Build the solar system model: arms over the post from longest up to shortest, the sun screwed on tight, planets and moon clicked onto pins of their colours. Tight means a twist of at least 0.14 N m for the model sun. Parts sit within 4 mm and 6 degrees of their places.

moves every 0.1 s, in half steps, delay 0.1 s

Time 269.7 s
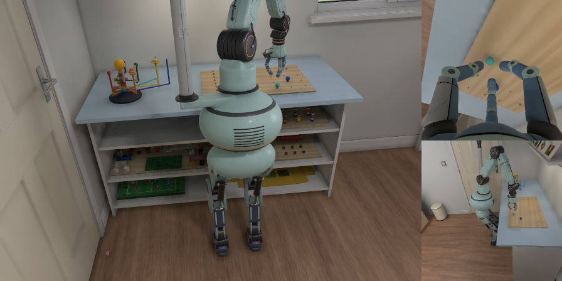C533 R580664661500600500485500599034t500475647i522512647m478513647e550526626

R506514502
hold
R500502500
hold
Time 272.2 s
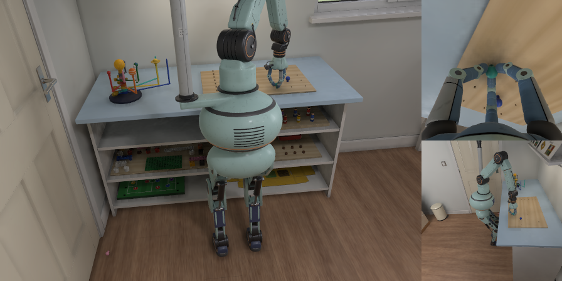C533 R582679662500600500485500599016t500484647i513509647m485508647e557537635

Ri476484482
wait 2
R500484500
R500470500
R494466501
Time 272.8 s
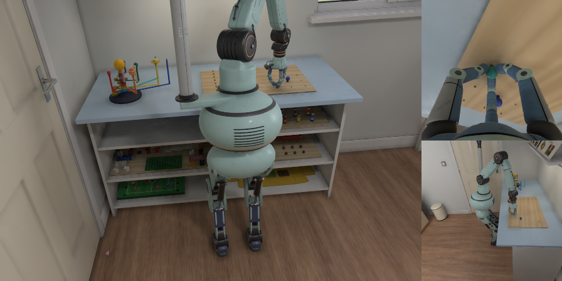C533 R582678662500600500485500599016t500485646i513509646m485508646e556536634

R486468502
R464472509
R441478514
R418478517
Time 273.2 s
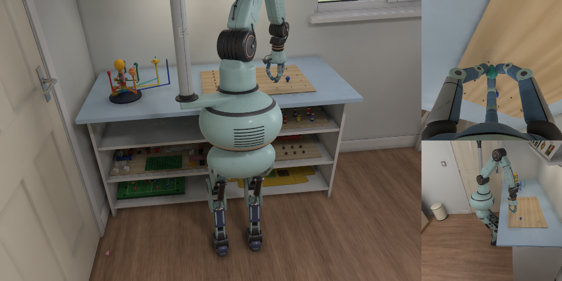C533 R578671663500600500485500599016t500485646i513509646m485508646e552531631

R403476521
R396476524499498502500
R395476523t500521488i477483482m526487482
R396476524500498500500
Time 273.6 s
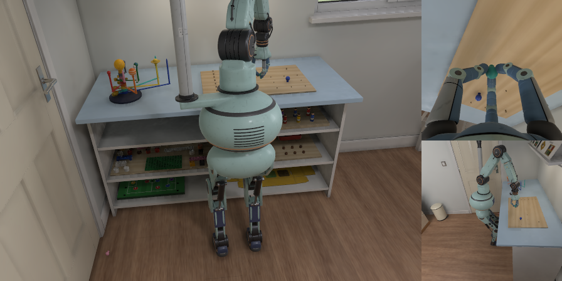C533 R558666667500600500484500599016t500485646i513509646m485508646e539526630

R396476524
R395476523500498503500
R395474523500498503500
R396474524
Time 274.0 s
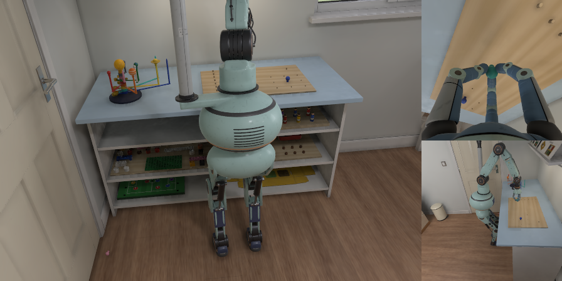C533 R535660672501600500483500599016t500485646i513508646m486508646e527523628

R396476524500498503500
R396476524500496503500
R395474525
R396476524500498500500
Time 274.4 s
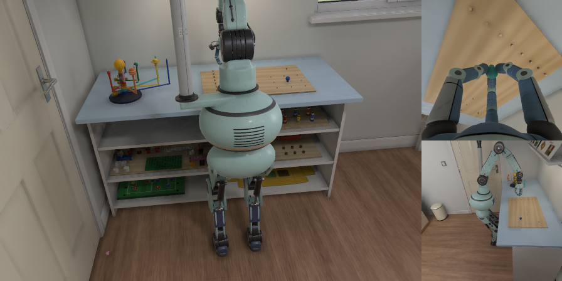C533 R512655677500600500481500598016t500485646i513508646m486508646e517521626

R398476522
R394476524499498502500
R396476524500498503500
R396476524500498503500
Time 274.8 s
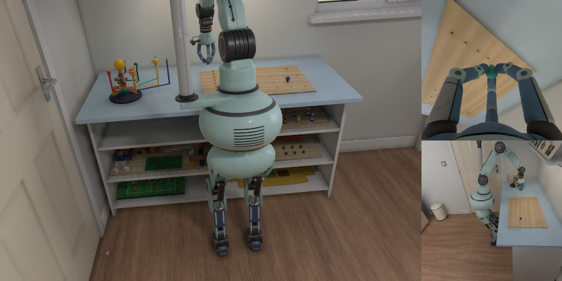C533 R489649682501600500480500598016t500485646i513508646m486508646e507523626

R396474524
R396476524500498500500
R396476524500496500500
R396476524
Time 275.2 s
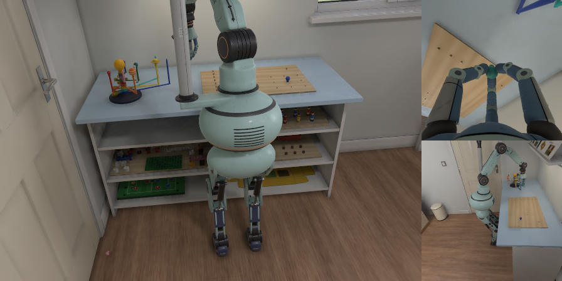C533 R463643688501600500478500598016t500485646i513508646m486508646e495528628

R394476524500498503500
R396476524
R396476524
R402476523502498501500
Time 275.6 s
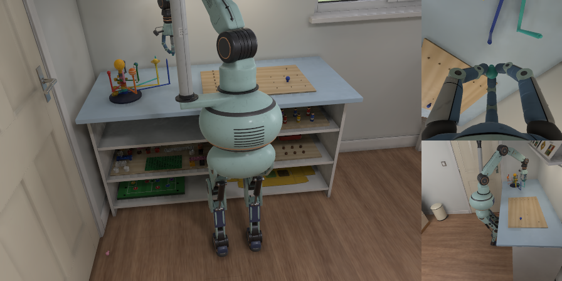C533 R441638693500600500477500597016t500485646i513508646m486508646e484536631

R406478521
R427484516
R450490511
R478494506
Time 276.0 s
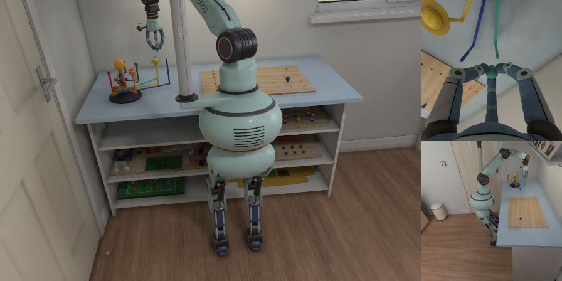C533 R424634697500600500476500597016t500485646i513508646m486508646e477544633

R494498501
hold
hold
R502514501t500525485i473480477m529484478
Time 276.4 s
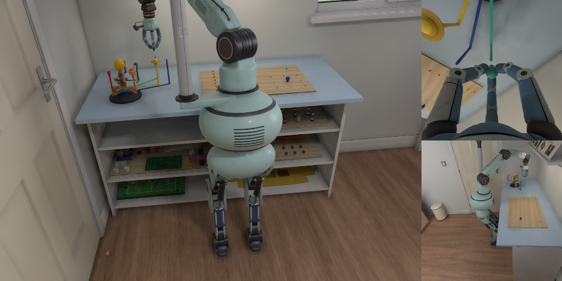C533 R421633697500600500476500597016t500485646i513508646m486508646e475546634

R504528501t500529481i468478471m534481472
R503532500t500530480i467478469m534481470
R500526500
R500522500m534480471
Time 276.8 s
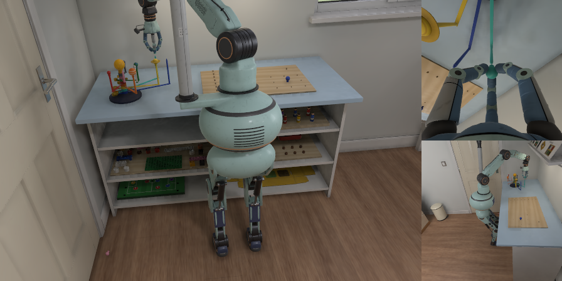C533 R421638697500600500476500597015t500485646i513508646m486508646e475547634

R501520498
R503518502498500503500
R507516507494500505500
R509516509493500507500
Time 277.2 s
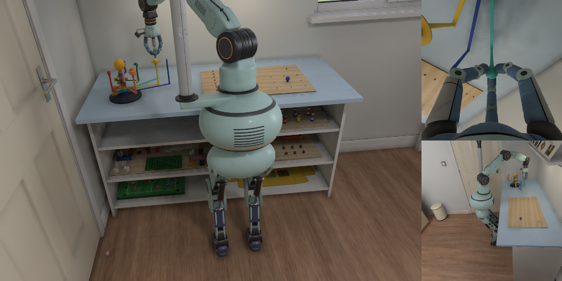C533 R421642697499600500476500597015t500485646i513508646m486508645e475549635

R507516507495500506500
R505514504496500505500
R502514501495500504500
R502516501495500504500
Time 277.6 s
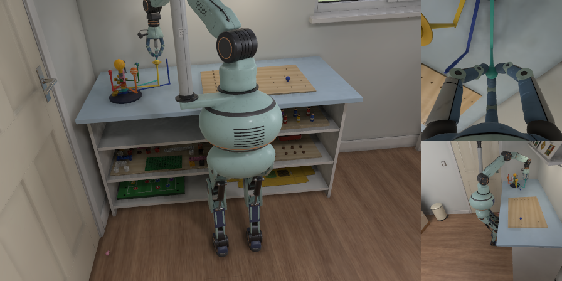C533 R423645699494600495476503597015t500485646i513508646m486508645e476551638

R502518501495500504500
R502518501495500504500
R500520500495500504500
hold
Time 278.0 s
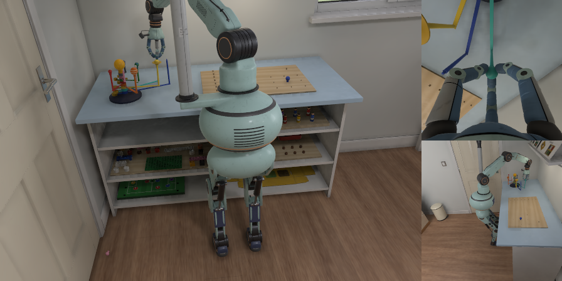C533 R423647699491599492476505597015t500485646i513508646m486508645e477552639

hold
hold
hold
R498504496502500497500
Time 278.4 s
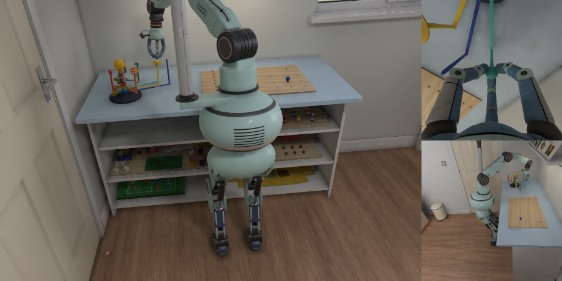C533 R423647699490599492476506597015t500485646i513508646m486508645e477552640

R496494495506500492500
R495488494507500490500
R493484493506500492500
R491480491507500493500
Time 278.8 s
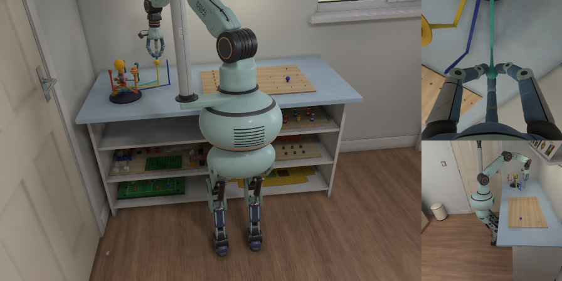C533 R423646699495600495476503597015t500485646i513508646m486508645e476551638

R491480491509500491500
R495482494
R497484498
hold
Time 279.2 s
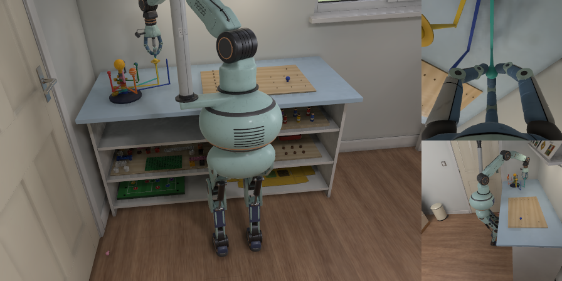C533 R421642697500600500476500597015t500485646i513508646m486508645e474548635

R502494501
R503496502
hold
hold
R502502504
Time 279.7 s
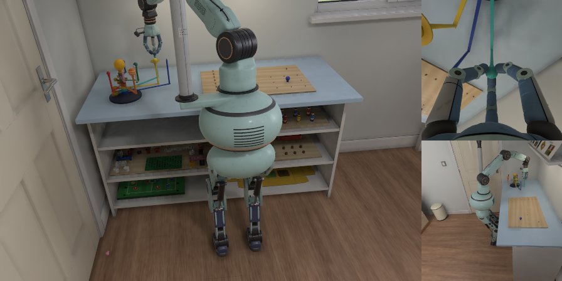C533 R421641697500600500476500597015t500485646i514507646m486508645e474548635

R502506504t500524486i473482479m527485481
R503506502t500508496i490493495m510494495
Rt500499500i501500500m499500500
Rt500497500i503501500m498501500
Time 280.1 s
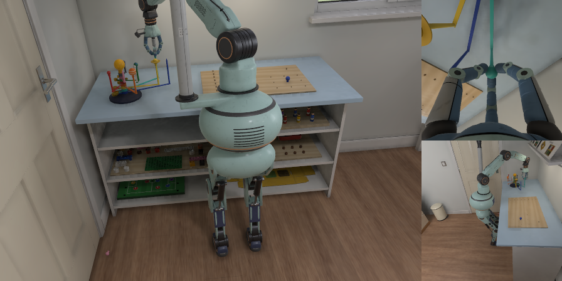C533 R421642697500600500476500597017t500483647i514508646m485508646e474548635

Rt500496500i504502500m497502500
Rt500493500i506504500m494504500
hold
Rt500497500m497502501
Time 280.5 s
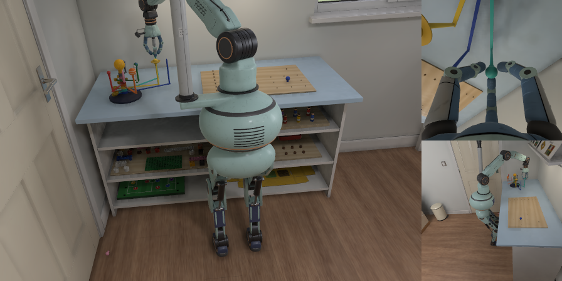C533 R421642697500600500476500597028t500477647i519511646m481511646e474548635

R498496499
R498482499
R500468500t500499500i501501500m499501500
R508466499
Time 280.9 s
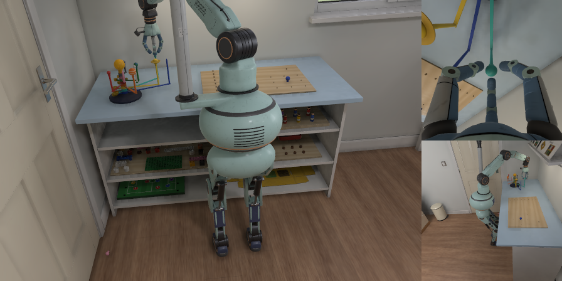C533 R421638697499600500476500597033t500475647i522512646m479512647e475547634

R521472498
R547484497
R572496493500502500500
R599500490500504500500
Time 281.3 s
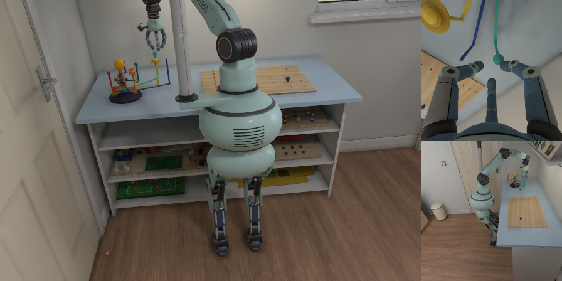C533 R428634697499600500476500597035t500475647i522513646m478513647e478542633

R619500490498504499500
R626500490498504499500
R626500490501506498500
R630500488501506498500
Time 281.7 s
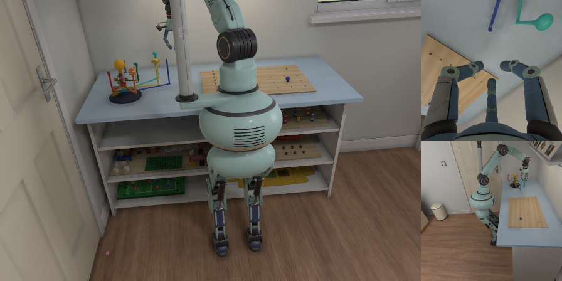C533 R454635694499600500479500598035t500474647i522513646m478513647e491531629

R627500488498506499500
R627502488498506499500
R629504490500506497500
R629506490500506497500
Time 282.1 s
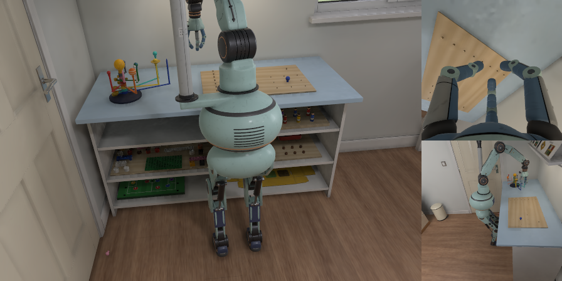C533 R482635692499600500484500599035t500474647i522513646m478513647e505523625

R624508489498508499500
R616512490
R605514492501506498500
R607520491501508498500
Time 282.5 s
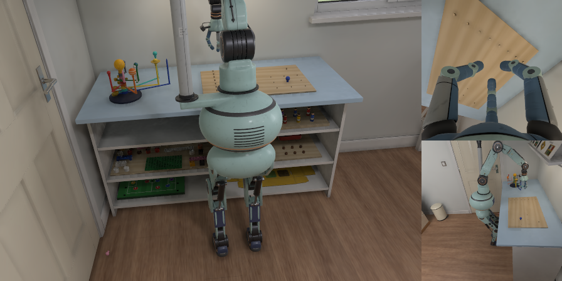C533 R508637690499600500488500599035t500474647i522513646m478513647e515519622

R616524490500508497500
R621528489500506497500
R621534489498506499500
R621536489500506500500
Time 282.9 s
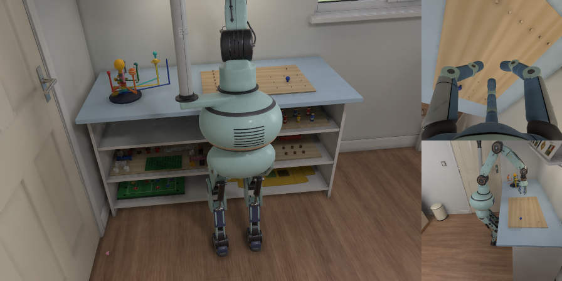C533 R534642687499600500494500600035t500474647i522513646m478513647e524520624

R622538492501506498500
R620538491500506497500
R623540490500506497500
R621540489501506498500
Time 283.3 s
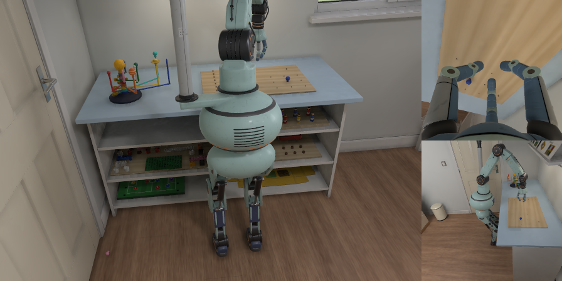C533 R560651685499600500498500600035t500474647i522513646m478513647e536524629

R621540489501506498500
R616538490
R610538491500504497500
R589530493
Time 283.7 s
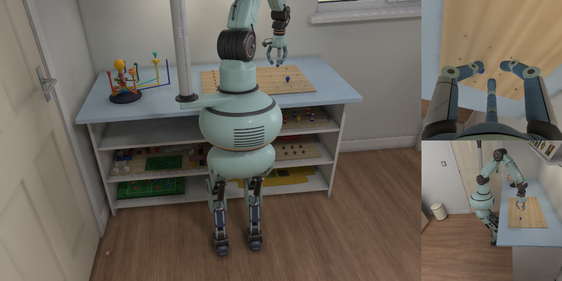C533 R587659683499600500502500600035t500474647i522513646m478513647e551532633

R562524496501502498500
R536524499
R517524500
R506514499
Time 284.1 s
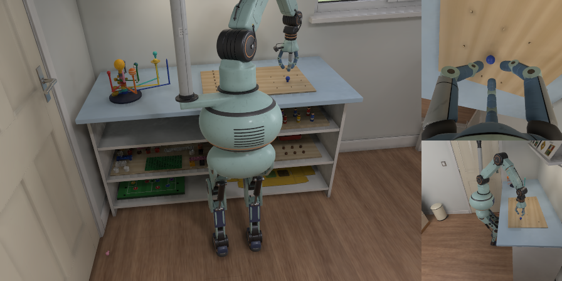C533 R599665682500600500504500600035t500474647i522513646m478513647e560539635

hold
hold
hold
R500514500
R502532501
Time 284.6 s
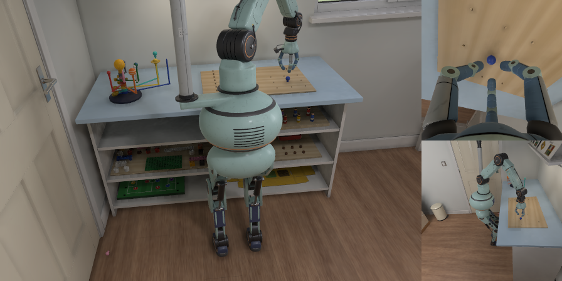C533 R599666682500600500504500600035t500474647i522513646m478513647e561540635

R502546501
R500550500
R500540500
R500528500
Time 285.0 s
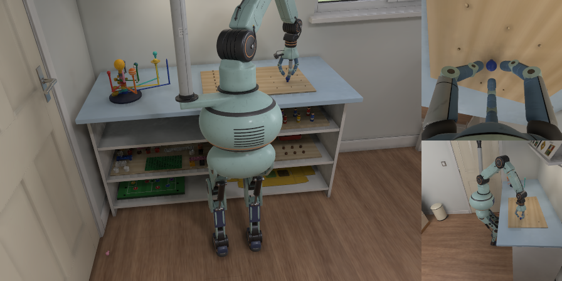C533 R599675682500600500504500600035t500474647i522513646m478513647e563546639

hold
R497504500
hold
R500500500t500505500i496498500m505497500
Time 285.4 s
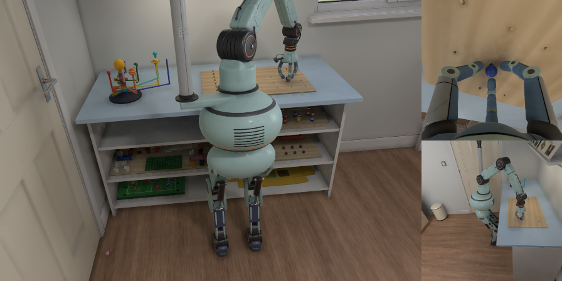C533 R599679682500600500503500600035t500474647i522513646m478513647e564548640

hold
Rt500505500i496498500
Rt500505500i496497500m505497500
Rt500505500i496497500m505497500
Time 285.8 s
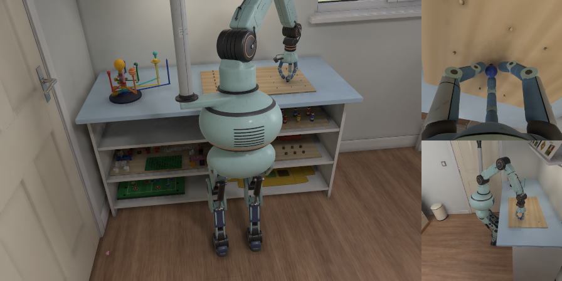C533 R599679682500600500504500600026t500479647i519511646m482510647e564548640

Rt500505500i496497500m505497500
Rt500500499i496498500m501500500
Rt500505497i494497497m507496496
Rt500514493i485491491m517490490
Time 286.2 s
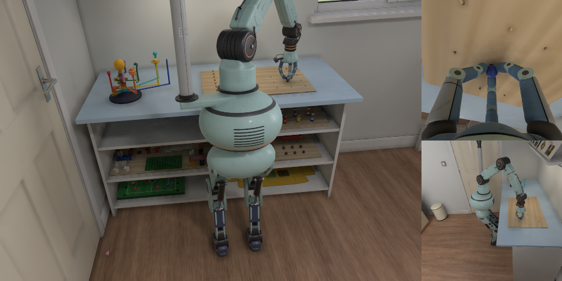C533 R599679682500600501504499600020t500482647i516509647m485509648e564548640

Rt500520490i478487485m524486484
Rt500516492i482490489m519488488
Rt500515493
hold
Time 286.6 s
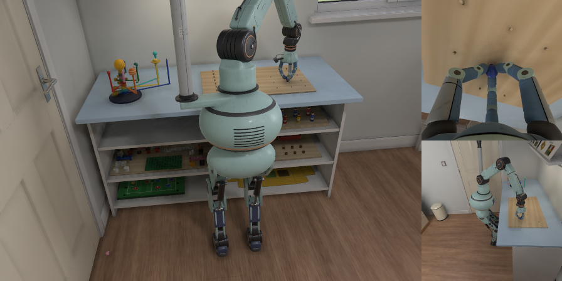C533 R599679682500600500504500600016t500484646i515508646m486508646e564548640

hold
R500486500
R500470500
R494464501
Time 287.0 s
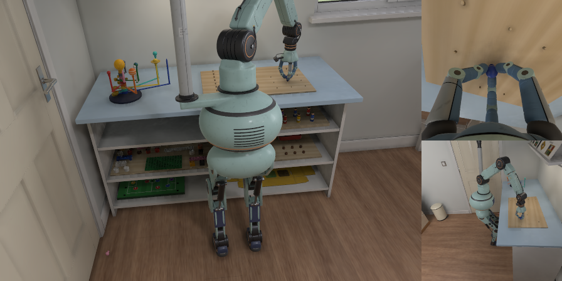C533 R599677682500600501504499600016t500484646i515508646m486508646e564547640

R486468499
R466474500
R443478501
R418478500499502502500
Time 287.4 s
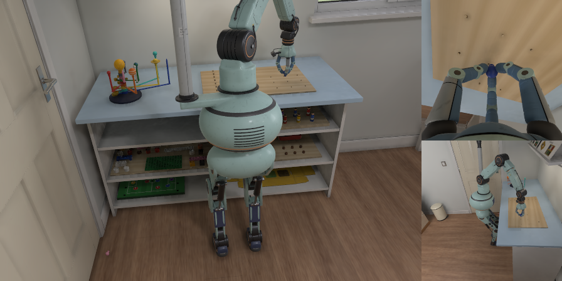C533 R594670682500600501504499600016t500484646i515508646m486508646e560542637

R403476501
R397476502
R394476503500502500500m518487489
R394476500
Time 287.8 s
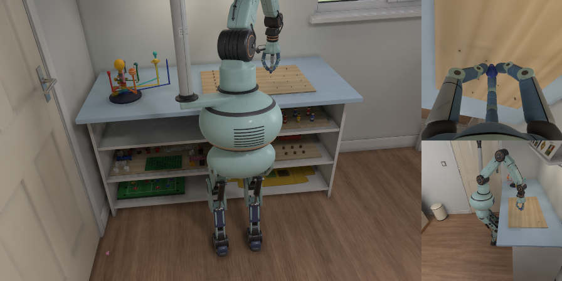C533 R573665682500600500505500600016t500484646i515508646m486508646e548534636

R397476499499502502500t500517491i480490487m520486486
R396474501t500516492i481491489m518487488
R396474501499502502500t500517491i480490487m520486486
R394476500t500519490i478488486m523485484
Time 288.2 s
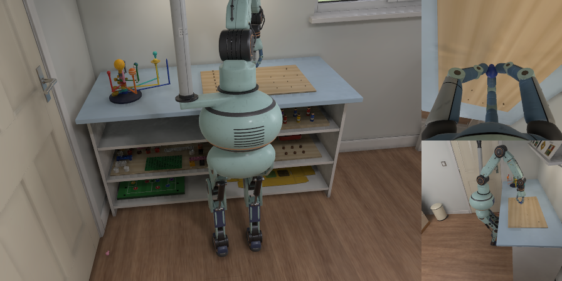C533 R550660682500600500506500600016t500484646i514508646m486508646e536528633

R394476503t500521489i476487484m525484482
R396476501499502502500
R396476501
R396474501502502501500m525483482
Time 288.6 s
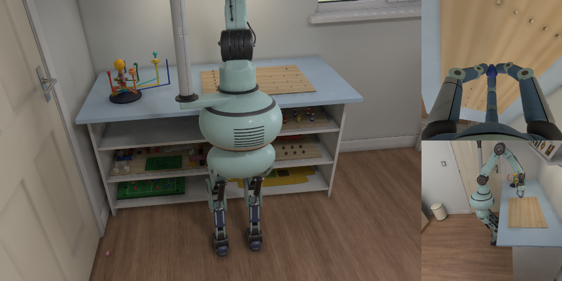C533 R527654682501600500508500600016t500484646i514508646m486508646e524523629

R394474503502502501500
R394474503499502502500
R396476501499502502500t500518490i478488486m523484484
R396476501499502502500t500520489i476486484m525483482
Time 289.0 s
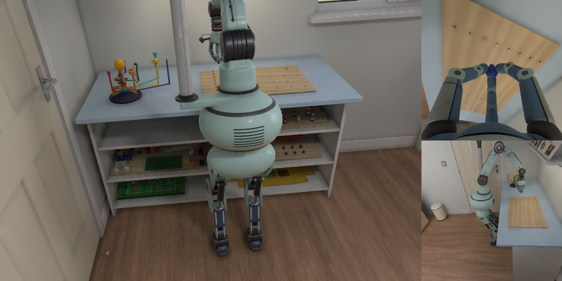C533 R501648683501600500509500600016t500484646i514508646m486508646e512521625

R396476501
R396476501500502503500
R396476501
R396476501500502500500t500518490i479488486m522485484
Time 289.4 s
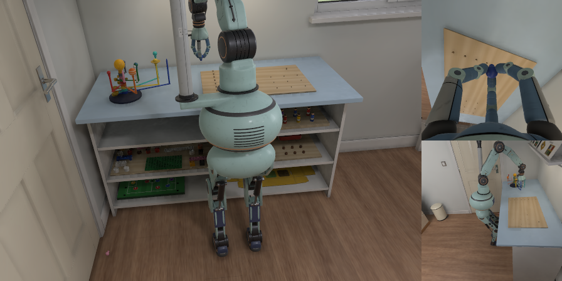C533 R481643683500600500511500599016t500484646i514508646m486508646e506521623

R396476501500502500500t500520490i477487485m524484483
R396476501t500518490i479488486m522485484
R396474501499502502500t500516492i482490489m519486487
R400476502t500515493i483491490m518487488
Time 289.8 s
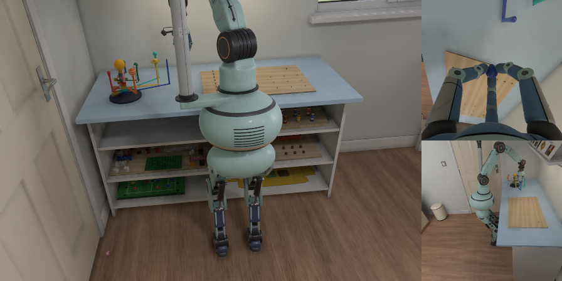C533 R457638683501600500512500599016t500484646i514508646m486508646e497524623

R407478502t500517491i481489488m520486486
R429484503t500515492i482490489m519487487
R453490500i483491490m518487488
R477494501
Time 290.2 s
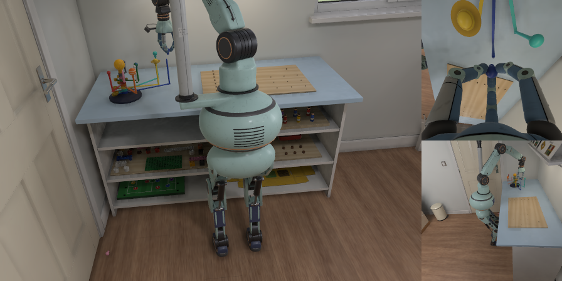C533 R439634683501600500512500599016t500484646i514508646m486508646e488528624

hold
R500500500
hold
R500502500t500518491i480489488m521485486
R503516500t500521488i476486483m525483481
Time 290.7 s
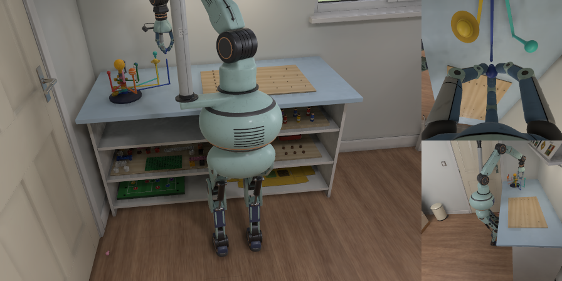C533 R438633683500600500512500599016t500484646i514508646m486508646e487529624

R506528502t500522488i475486483m526483481
R504532501
R503528500
R500522500
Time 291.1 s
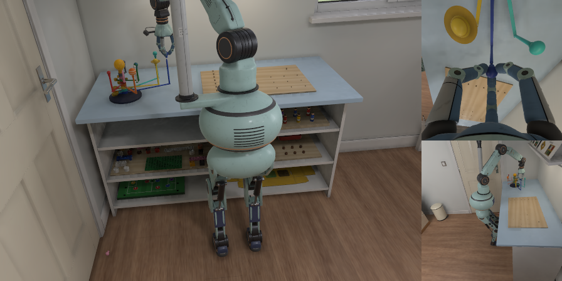C533 R438639683500600499512500599016t500484646i514508646m486508646e486530626

R500518500502500501500
R505518504499500504500
R509518504497502508500
R511518505497502508500
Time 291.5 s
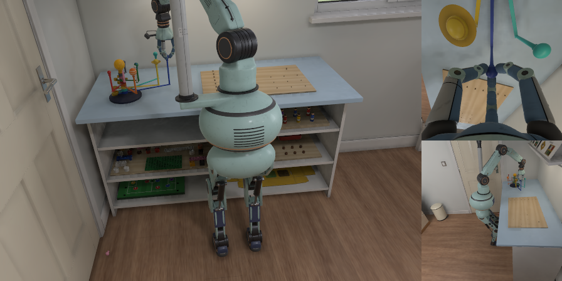C533 R439643684498600499512501599016t500484646i514508646m486508646e485532627

R509516504498500506500
R506516502498500506500
R503514500497500508500t500523486i474485481m527482478
R502516501497500508500t500526484i471483477m530480475
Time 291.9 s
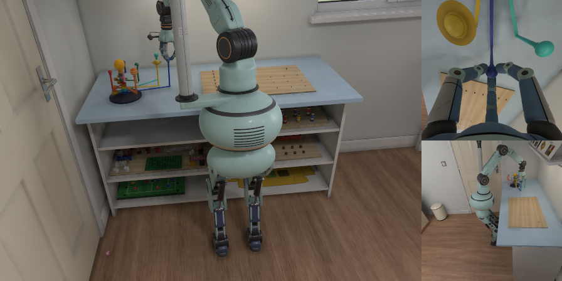C533 R441646684492600497513504599016t500484646i514508645m486508646e487532629

R502518501495500506500t500528482i468481474m533479472
R500520500496500505500t500529481i467481472m534478470
R500520500496498505500
R498518499
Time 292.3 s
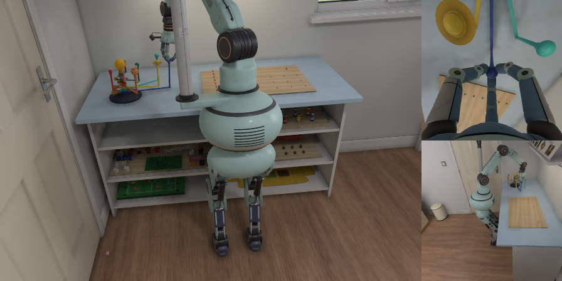C533 R441648685488599496513506599015t500485646i514508645m486508646e488533630

R497514498499500502500
hold
hold
hold
R492502497501500496500
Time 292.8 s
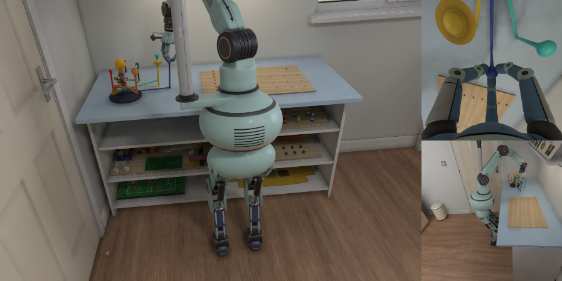C533 R442648685487599495512506599015t500485646i513508645m486508646e489533631

R491492496503500490500
R489484495504500488500
R491482496504500488500
R489480495505500489500
